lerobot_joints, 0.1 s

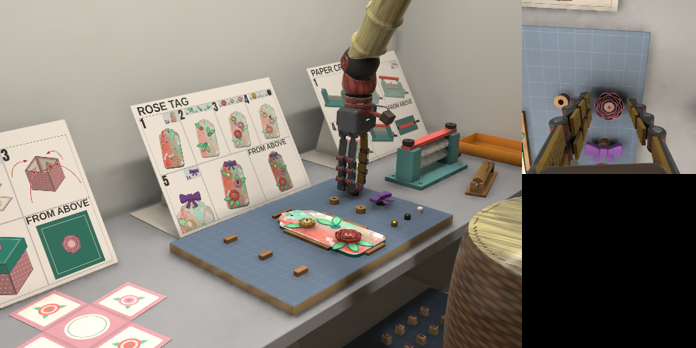R joints 22 35 28 77 1 39 -30, 636 -236 60, 0 1 -100, 13 -99 -1, 53. Torso joints 259. Camera -247 859 582, 70 -63 -34, -67 -74 -1
{"j1.pos": 21.6, "j2.pos": 35.4, "j3.pos": 28.5, "j4.pos": 76.7, "j5.pos": 0.9, "j6.pos": 39.1, "j7.pos": -30.0, "grip.pos": 41, "t1.pos": 259.4}

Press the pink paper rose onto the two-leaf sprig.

{"j1.pos": 21.7, "j2.pos": 35.7, "j3.pos": 28.6, "j4.pos": 76.6, "j5.pos": 0.9, "j6.pos": 38.6, "j7.pos": -30.0, "grip.pos": 41, "t1.pos": 259.4}
